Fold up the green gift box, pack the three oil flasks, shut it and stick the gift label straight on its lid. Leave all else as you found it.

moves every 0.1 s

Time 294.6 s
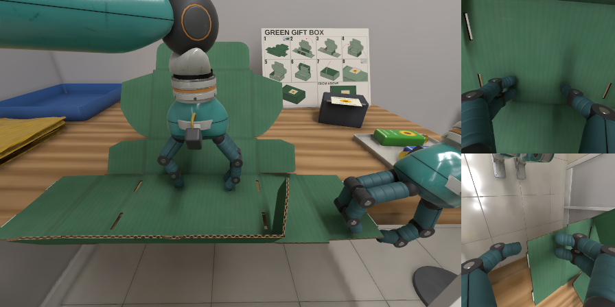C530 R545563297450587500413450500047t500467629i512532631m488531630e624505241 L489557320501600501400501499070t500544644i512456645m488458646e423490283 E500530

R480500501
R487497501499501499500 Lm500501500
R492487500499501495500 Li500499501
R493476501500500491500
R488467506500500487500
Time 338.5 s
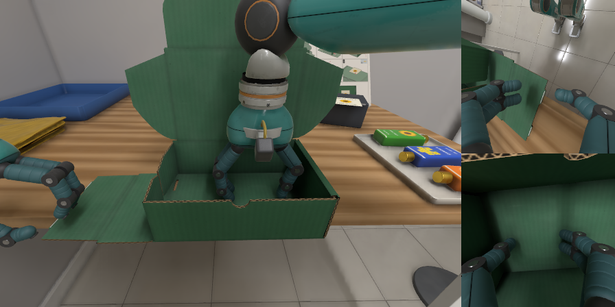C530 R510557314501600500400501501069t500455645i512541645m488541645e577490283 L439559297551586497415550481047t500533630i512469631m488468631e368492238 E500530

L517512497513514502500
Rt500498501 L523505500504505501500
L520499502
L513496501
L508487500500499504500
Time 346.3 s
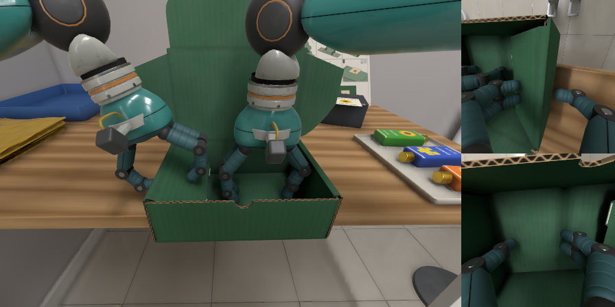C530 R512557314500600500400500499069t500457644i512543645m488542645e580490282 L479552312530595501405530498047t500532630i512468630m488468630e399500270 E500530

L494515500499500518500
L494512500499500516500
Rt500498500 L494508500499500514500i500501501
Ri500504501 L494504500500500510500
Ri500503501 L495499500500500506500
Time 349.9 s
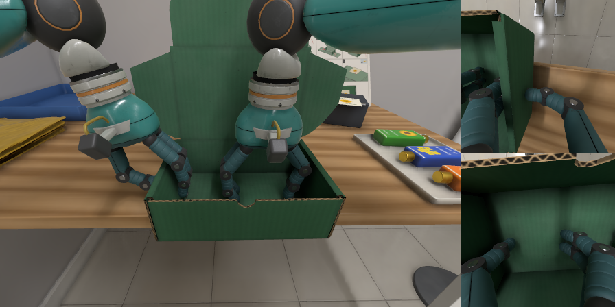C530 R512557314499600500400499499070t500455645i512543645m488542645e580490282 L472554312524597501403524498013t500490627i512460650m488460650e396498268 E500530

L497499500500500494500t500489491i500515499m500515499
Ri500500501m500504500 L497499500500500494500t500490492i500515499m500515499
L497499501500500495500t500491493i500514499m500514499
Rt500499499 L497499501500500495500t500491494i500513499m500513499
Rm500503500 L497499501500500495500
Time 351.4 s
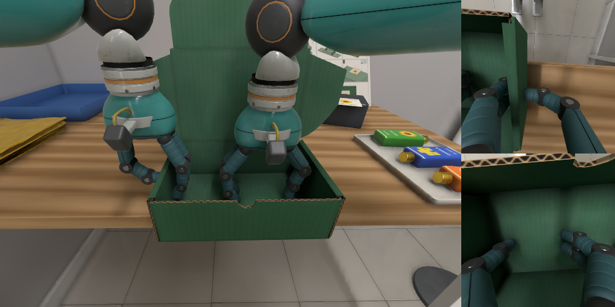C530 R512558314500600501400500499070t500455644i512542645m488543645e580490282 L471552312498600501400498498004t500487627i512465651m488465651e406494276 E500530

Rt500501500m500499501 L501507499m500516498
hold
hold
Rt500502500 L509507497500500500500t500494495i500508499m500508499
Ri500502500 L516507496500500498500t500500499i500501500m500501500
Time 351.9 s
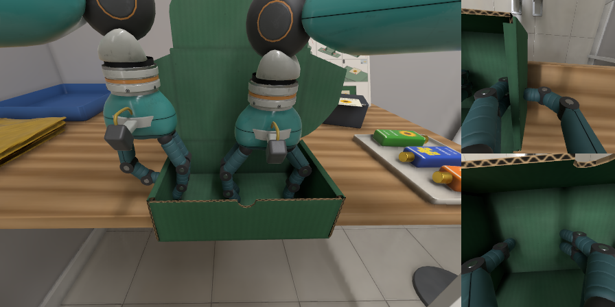C530 R513557314500600500400500499069t500455644i512541645m488542645e580490282 L471552312498600501400498498005t500488628i512465651m488465651e406494276 E500530

Rm500501500 L517507496499500498500t500501500i500498500m500498500
Ri500505501 L514506498t500501500i500495501m500495501
Rt500503500i500506501m500506501 L511503499t500501500i500494501m500494501
Rm500506501 L508502499t500511500i500489499m500489499
Ri500507501m500506501 L506503499t500535498i500480497m500480497
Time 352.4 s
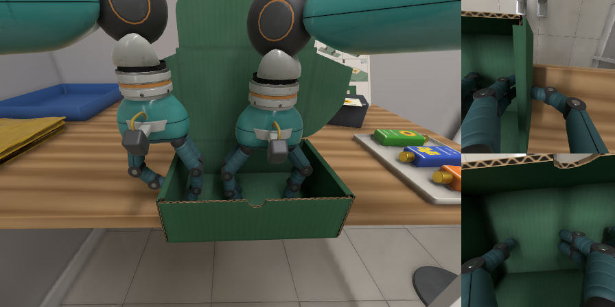C530 R513557314500600500400500499067t500456644i512540645m488540645e580490282 L476553311500600501400500497021t500498631i512459652m488459652e409495277 E500530

Ri500507501m500506501 Lt500543504i500479496m500479496
Ri500507501m500507501 Lt500536511i500486496m500486496
Lt500522511i500496497m500496497
Ri500506500m500506500 Lt500508507i500502499m500502499
Li500504499m500504499
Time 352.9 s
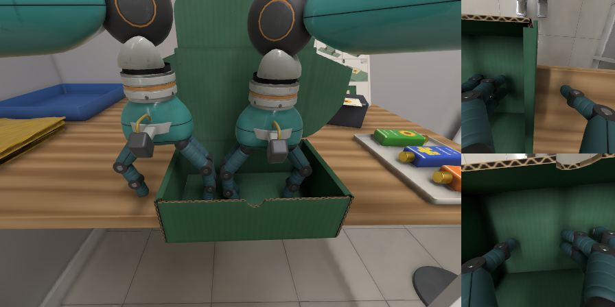C530 R513557314500600500400500499070t500457644i512544646m488544646e580490282 L477554311500600501400500498085t500545643i512442647m488442647e409496277 E500530

L499501500i500505500m500505500
Li500506500m500506500
Rt500499500 L499501500i500506500m500507500
Ri500503500 Li500507500m500507500
Ri500502500m500502500 Li500507500m500507500
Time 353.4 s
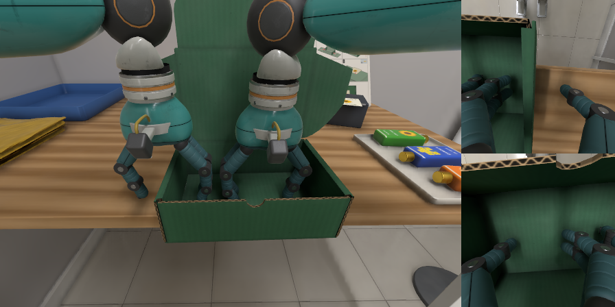C530 R513557314500600500400500499071t500457644i512545645m488545645e580490282 L477554311500600500400500498076t500544645i512450647m488451647e409496277 E500530

Li500507499m500506499
Rt500499500
Ri500501501m500501500
L500495500t500496495i500507492m500507492
L500482500t500491490i500512485m500512485
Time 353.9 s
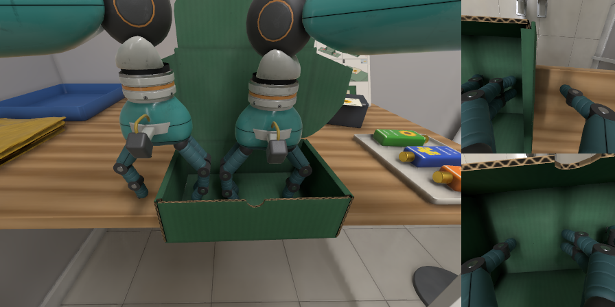C530 R512557314500600500400500499071t500456644i512544645m488544645e580490282 L477553311500600500400500498066t500543643i512459644m488459644e409495277 E500530

Ri500501501 L500468501t500489487i500508489m500508489e497481505
Ri500500501 L499461500t500490495i500501501m500501501
R499502499m500500501 L494460499t500504503i500498500m500498500
R496497499m500499501 L488461496500501498500t500504501i500501496m500502496
R491493504502498499500m500498500 L480464493500500497500t500502496
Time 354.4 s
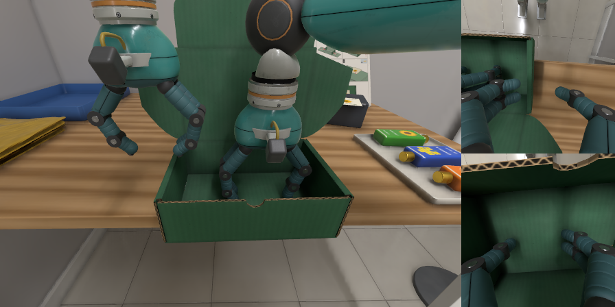C531 R512557313500600500400500499072t500456644i512544646m488545646e579490282 L474533310501600501400501498051t500536636i512467634m488467634e405485278 E500530

R485494516510494499500i500499500 L473471489500500496500t500495494i500501499m500501499
R485499524515491499500 L469478486499500494500t500488494i500508498m500507498
R491502527516490499500i500499499 L469483485499499494500t500499497i500500499m500500499
R496502526513492500500 L472485487500499495500t500498501i500503498m500503498
R499501523507496500500 L476488488500500496500t500505501i500497500m500497500
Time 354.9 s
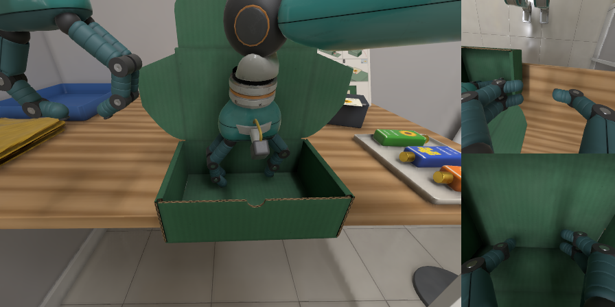C530 R506556326500597522401503485070t500456644i512543645m488543645e575488283 L459521303511599502401511497041t500530629i512471630m488471631e388479268 E500530

R500501520 L482491491499500496500t500503500
R500501520 L490496496
R500501522
R500501524 Li500499500
R500501524500501501500
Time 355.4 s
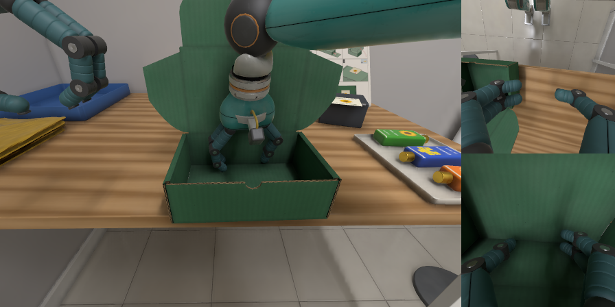C530 R506556338500597524401504484070t500456644i512543645m488543645e569488285 L454518301514599501401514497046t500533630i512469631m488469631e382478263 E500530

R500500522
R500500520
R500501517
R500501512
R500499504
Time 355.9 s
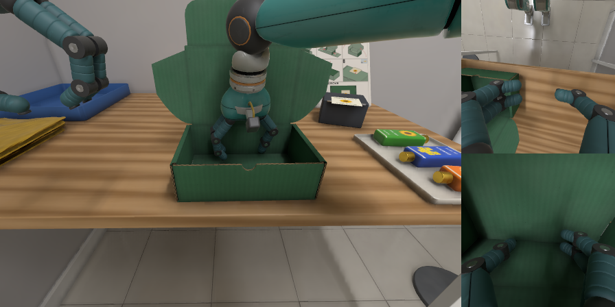C530 R507556348500597524401503485070t500456644i512543645m488543645e563487285 L454518301514599501401514497046t500533629i512469631m488469631e382478263 E500530

R500494495e504493501
R500482486e513488502
R501471481e517484502
R501465482
R505462486499501500500
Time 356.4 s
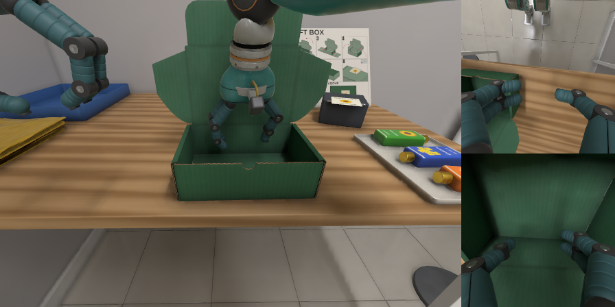C530 R507544341499597525401503485070t500456644i512543645m488543645e569481286 L454518301514599501401514497046t500533629i512469631m488469631e382478263 E500530

R517467487497502501500
R530473487495502502500
R538479488494502503500
R542483489494502503500 L505502504500503501500
R542485489494503503500 L515507513501510502500
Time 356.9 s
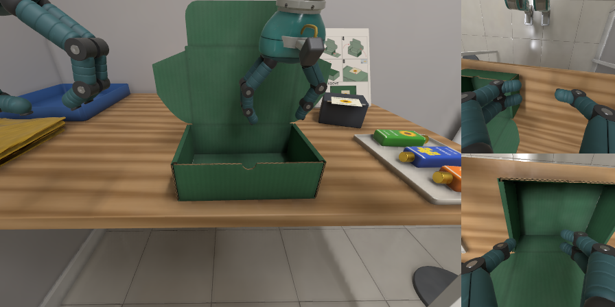C530 R522530334496598517401498489070t500456644i512543645m488543645e587474282 L454519302514599500401514499046t500533629i512469631m488469631e383478264 E500530

R542487490494503503500 L525512522501516503500
R542489491494503503500 L532515528501520504500
R541489491494502503500e531491484 L535516530502522504500
R539490491494502503500 L536517531502522504500
R536490492495502503500 L536517530502522504500
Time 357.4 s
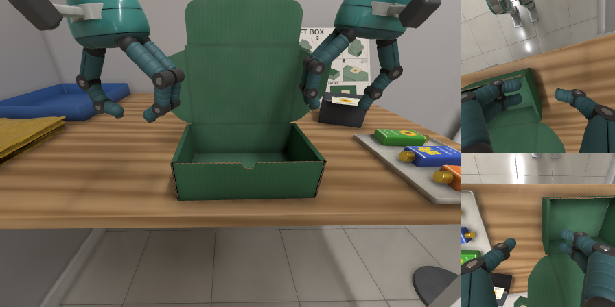C530 R545523329491599507401491495070t500456644i512543645m488543645e605470273 L471526316507600498407507535046t500533629i512469631m488469631e404482278 E500530

R533491493495502503500 L534515530503522504500
R530493494495502502500 L531514527503520503500
R525494495496502502500 L525512521502516502500
R518495496497502501500 L518508516502512502500
R510497497 L510504509501507501500
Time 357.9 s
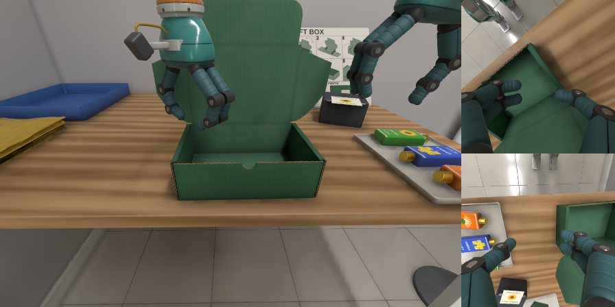C530 R559519325487599501401487499070t500456644i512543645m488543645e613468266 L485533328501600499422501563046t500533629i512469631m488469631e424481285 E500530

R504499499 L504502504
R501500499
R500500500 L500501500501500500500
hold
L500500500
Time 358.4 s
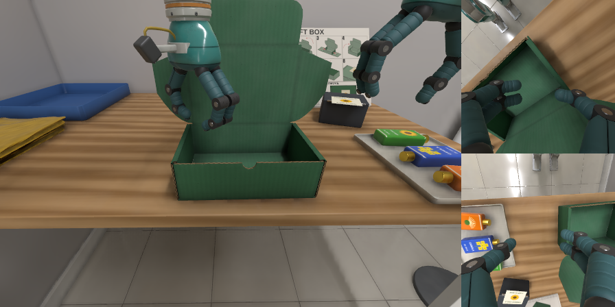C530 R561519325487599500401487500070t500456644i512543645m488543645e614468266 L487534329500600501425500566046t500533629i512469631m488469631e426481286 E500530

hold
R500500500500500501500
R499500500 L501499500
R500500500500500500500
hold
hold
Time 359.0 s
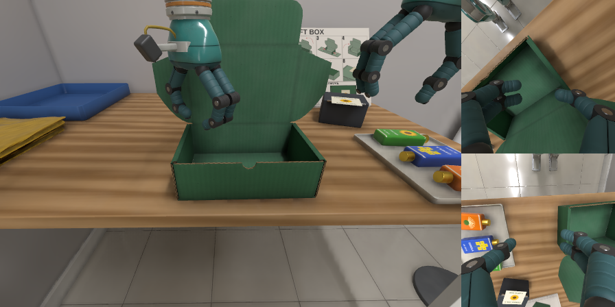C530 R561519325486599500401486500070t500456644i512543645m488543645e614468266 L488533330500600501425500566046t500533629i512469631m488469631e426481286 E500530

L499510500
L499519499
R499500500 L499520499
L499516500
L500514500
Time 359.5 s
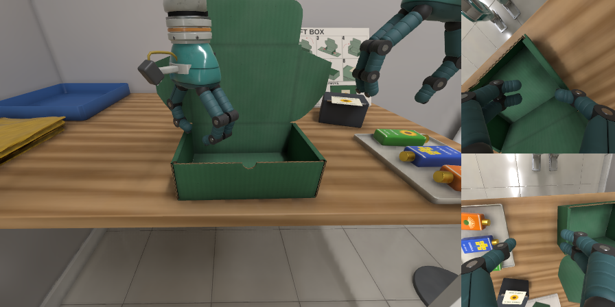C530 R560519325486599500401486499070t500456644i512543645m488543645e614468266 L487541329500600500425500566046t500533629i512469631m488469631e426485285 E500530

L500513500
L500512500e501502499
L499514500
L500513499t500501503
L499511499t500502504
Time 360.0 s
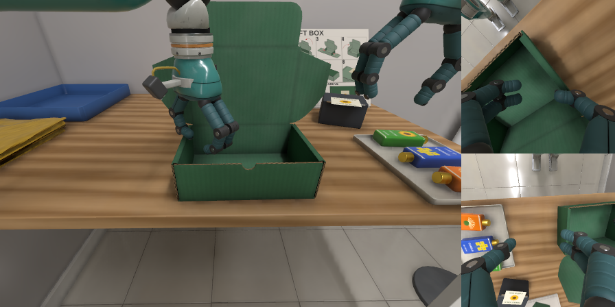C530 R560519325486599500401486499070t500456644i512543645m488543645e614469266 L487544330500600502425498566045t500531626i512469631m488469631e426486285 E500530

Lt500502505
L499509499
L499504499t500503506
L499498499t500503506
L499490500t500503505
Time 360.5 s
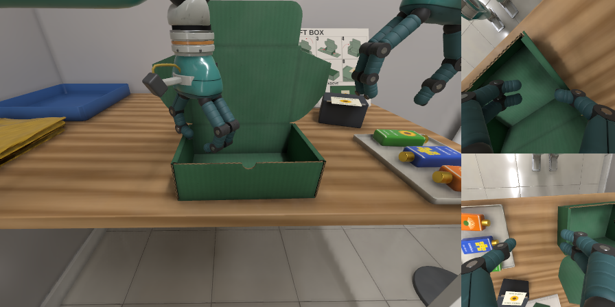C530 R560519325486599500401486500070t500456644i512543645m488543645e614469266 L488543329499600502425498566046t500532630i512469631m488469631e426486285 E500530

L497482500498499498500
L494472499499496498500t500501500
L489469497499493498500t500499498
L479473495499487498500t500498497
L471480493498482497500
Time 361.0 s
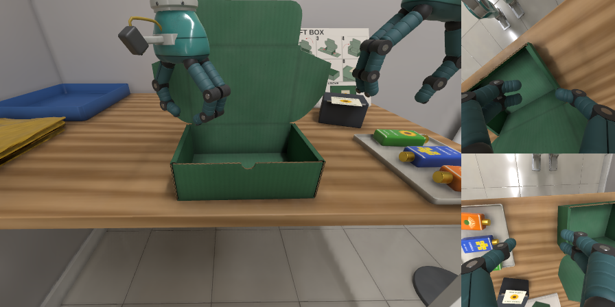C530 R560519325486599500401486499070t500456644i512543645m488543645e614468266 L482530328502600500418502557047t500533631i512469631m488469631e420480284 E500530

L466485493498480496500
L466486493498480496500
L467487492498480496500
L469488493498481496500
L471490494498482497500
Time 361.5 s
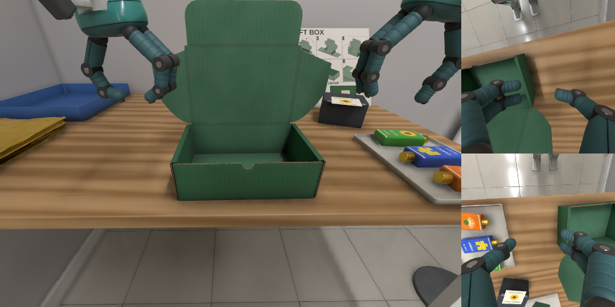C530 R560519325486599500401486499070t500456644i512543645m488543645e614468266 L464522325510599500403510522046t500532630i512469631m488469631e402479277 E500530

L473491494498484497500
L478492495499487498500
L482494496499489498500e484494490
L489496498499493499500
L495499499
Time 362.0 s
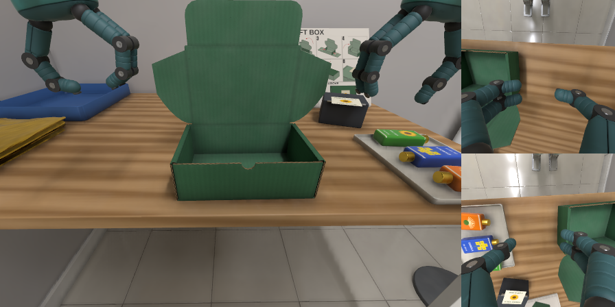C530 R560519325486599500401486499070t500456644i512543645m488543645e614468266 L453518322514599501401514499046t500532630i512469631m488469631e392477272 E500530

L499500500500499500500
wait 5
L500501500
hold
hold
hold
Rt500499501i500501501m500502501
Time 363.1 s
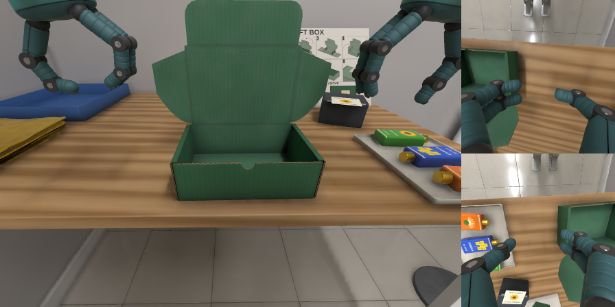C530 R560519325486599500401486499070t500456644i512543645m488543645e614468266 L453518322514599501401514498046t500532630i512469631m488469631e392477271 E500530

Rt500491503i500509502m500509502
Rt500482504i500520503m500515503
Rt500475501i500522502m500524501
Rt500479498i500520499m500522499
Ri500512498
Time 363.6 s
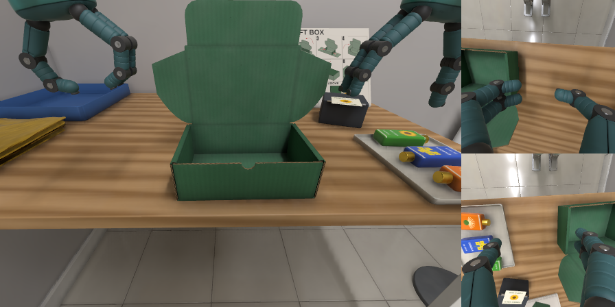C530 R560519325486599500401486499125t500428646i512570648m488571647e614468266 L453518322514599501401514498046t500532630i512469631m488469631e392477271 E500530

hold
hold
Rt500499500
Lt500502502i500498502m500498502
Lt500510510i500489510m500489510
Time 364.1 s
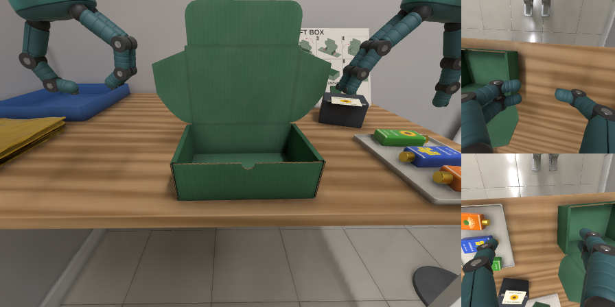C530 R560519325486599500401486499126t500425645i512573647m488573647e614468266 L453518322514599501401514498049t500534631i512467632m488467632e392477271 E500530

Lt500525516i500474516m500474516
Lt500531513i500469513m500469513
Lt500528506i500475506m500474506
Lt500518500m500487501
Lt500510498i500491499m500491499
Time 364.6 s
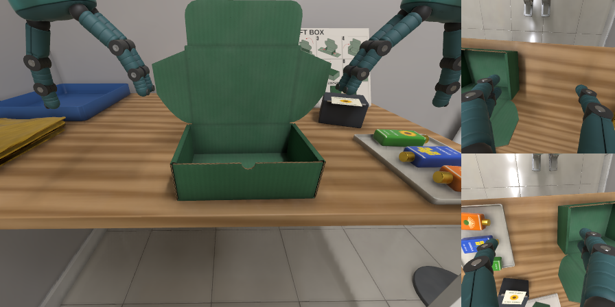C530 R560519325486599500401486499126t500425645i512573647m488573647e614468266 L453518322514599501401514498125t500573646i512430647m488430647e392477271 E500530

Lt500504499
hold
L501500493i500499500
L501500481
L501500478
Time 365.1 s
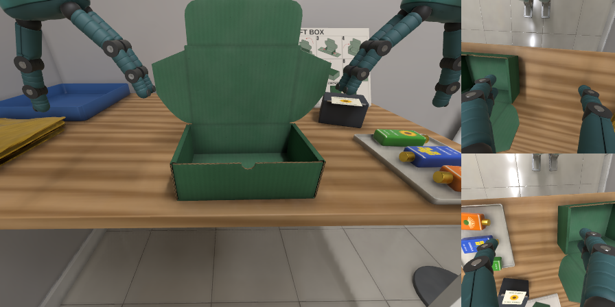C531 R560519325486599500401486499126t500425645i512573647m488573647e614468266 L453518317514599501401514498126t500575645i512426646m488426646e390478270 E500530

L500500486
L500500494
hold
hold
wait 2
B501499500
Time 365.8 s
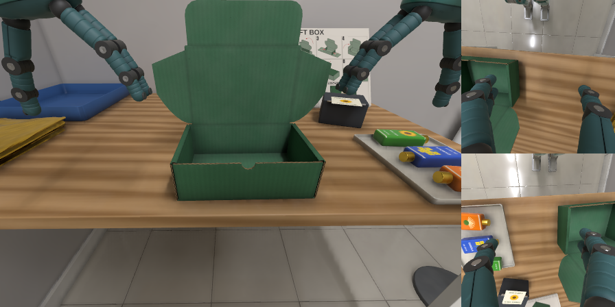C530 R560519325486599500401486499126t500425645i512573647m488573647e614468266 L453518315514599501401514498126t500575646i512426647m488426646e388478268 E500530

B507495500
B519487501
B530479502
B538474502
B540473502
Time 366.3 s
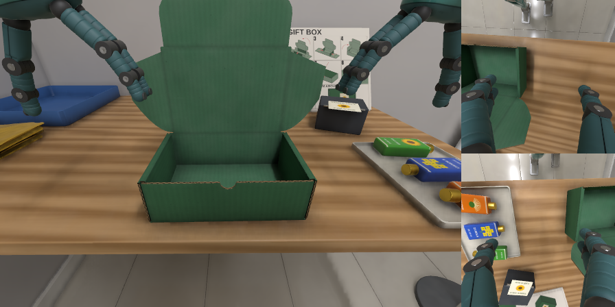C531 R560519325486599500401486500126t500425645i512574646m488573647e612468263 L453518315514599501401514498126t500575646i512426647m488426646e386478266 E500530

B535477502
B525483502
B512491501
hold
hold
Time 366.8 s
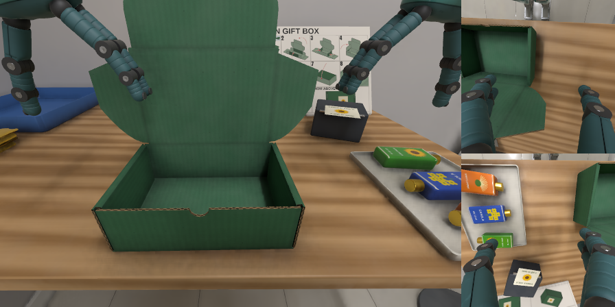C531 R560519325486599500401486499126t500425645i512574646m488573647e614468266 L453518315514599501401514498126t500575646i512426647m488426646e388478268 E500530

hold
hold
hold
hold
hold
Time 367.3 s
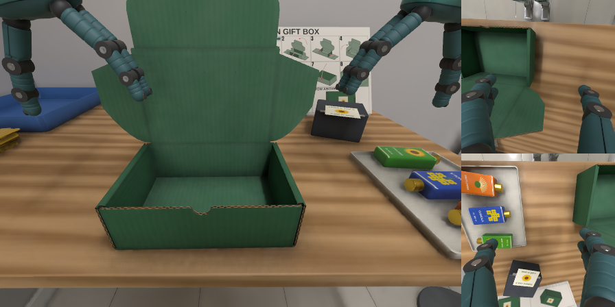C530 R560519325486599500401486499126t500425645i512574646m488573647e614468266 L453518315514599501401514498126t500575646i512426647m488426646e388478268 E500530

hold
hold
R506502504499511499500t500502500i500498500m500499500 L491500491t500498500i500502500m500502500
R512503507498522499500t500510500i500490500m500490500 L481500480t500490500i500510500m500511500
R517504508498530498500t500512500i500488500m500488500 L475501474t500488500i500512500m500512500
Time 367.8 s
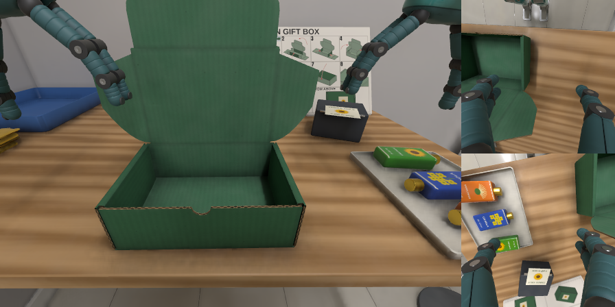C531 R564520327488599501403488521118t500432646i512567647m488567647e614468266 L448518309514599501401514498118t500569646i512433647m488433647e383477264 E500530

R520505510498535497500t500511500i500489500m500489500 L474501473t500490500i500511500m500511500
R522506512497539497500t500508500i500489500m500490500 L477501475499501500500t500492500i500511500m500511500
R523507513497542498500t500506500i500489500m500490500 L481501480t500494500i500511500m500511500
R524507514497543497500t500505500i500489500m500490500 L489501489t500494500i500511500m500511500
R524506513497542497500t500506500i500489500m500490500e497498503 Lt500494500i500511500m500511500
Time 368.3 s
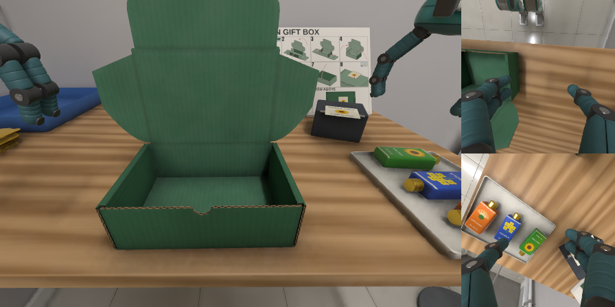C530 R576523333495600502444495583089t500444646i512550647m488551647e614469266 L438519299514599501401514499089t500556646i512450647m488450647e373475252 E500530

R522506513497540497500t500507500i500488500m500489500e496497504 L500500500t500493500i500511500m500512500
R520505512498537497500t500508500i500489500m500489500 Lt500492500i500511500m500512500
R516505509498531498500t500509500i500495500m500496500 Lt500491500i500512500m500512500
R513502507499524499500t500509500i500496500m500495500 Lt500491500i500512500m500512500
R508502504499514499500t500509500 Lt500491500i500512500m500512500
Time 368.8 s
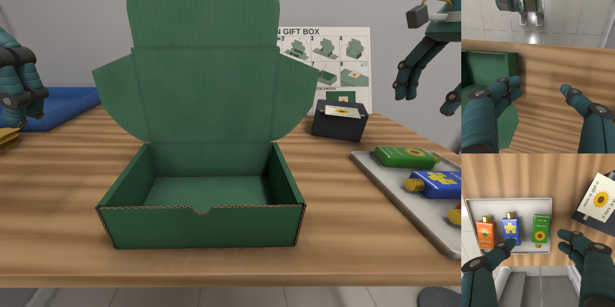C530 R586525338499600500499500600066t500456646i512538647m488540647e612469268 L438518299514599500401514499059t500544646i512467647m488468647e373475252 E500530

R504501502500506499500t500498500m500498500 Lt500491500i500507500m500505500
R501500501500502499500t500504499i500494499m500493499 Lt500489500i500506500m500506500
Rt500502499i500499499m500498499 Lt500488500i500504500
R500500500500500500500t500510499i500495499m500495499 Lt500495499i500502499m500501499
Rt500503500i500503500m500502500 Lt500495499i500506499m500505499
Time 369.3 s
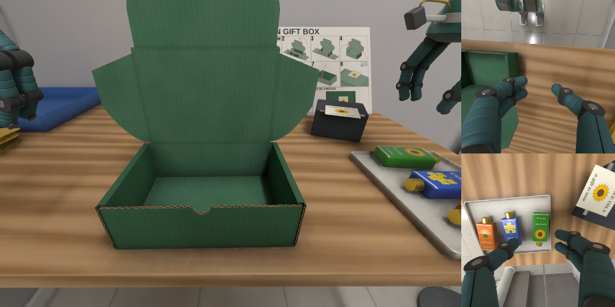C530 R586525339500600500502500600056t500461645i512534646m488535646e611469268 L438518299514599500401514499038t500530646i512475647m488475647e373475252 E500530

Lt500495500i500501500m500501500
Ri500503501 Lt500495499i500503500m500503500
Rt500499500 L499500500t500489497i500507498m500507498
Lt500499500i500499500m500499500
hold
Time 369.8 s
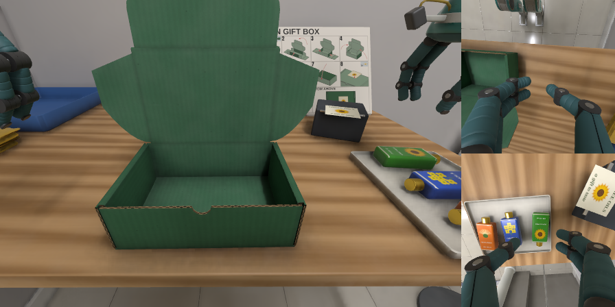C530 R586525339500600500502500600057t500462645i512537647m488537646e611469268 L438518299514599500401514499026t500523645i512480646m488479646e373475252 E500530

hold
R503512501500502500500
R507524502500504500500
R509533503500505500500 L500500500
R509535503500505500500
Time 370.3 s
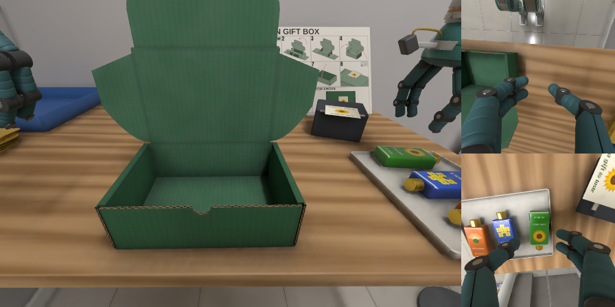C530 R589536340500600500508500600057t500462645i512537647m488537646e611473268 L438518299514599500401514499031t500525645i512477646m488476646e373475252 E500530

R507537502500504500500
R504536501
R502529501500501500500
R501520500
R500513500
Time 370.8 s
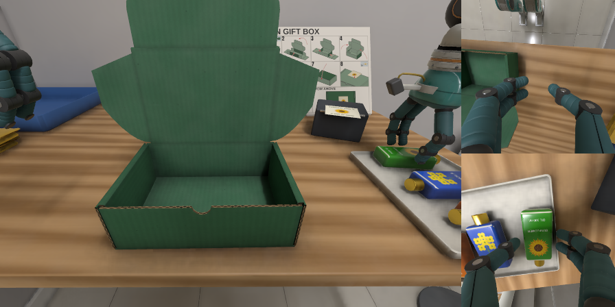C530 R591551340500600499511501599057t500462645i512537647m488537646e609481268 L438518299514599500401514499031t500525645i512477646m488476646e373475252 E500530

R500509500
R500508500e499500500
R500507500
R499504501
R500503500
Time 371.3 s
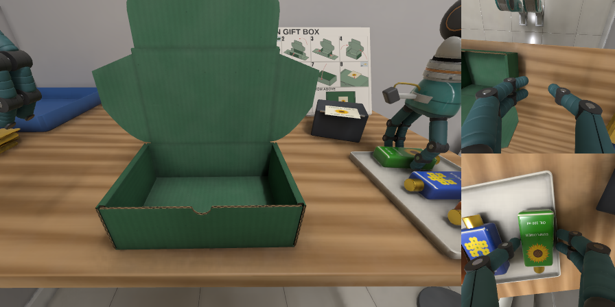C530 R591555340500600500511500599057t500462645i512537647m488537646e609482269 L438518299514599500401514499031t500525645i512477646m488476646e373475252 E500530

hold
R500502499
hold
Rm500501501
Rt500504500i500496500m500496501
Rt500505500i500495500m500495501
Rt500505500i500495500
Rt500500501i500495500m500495500
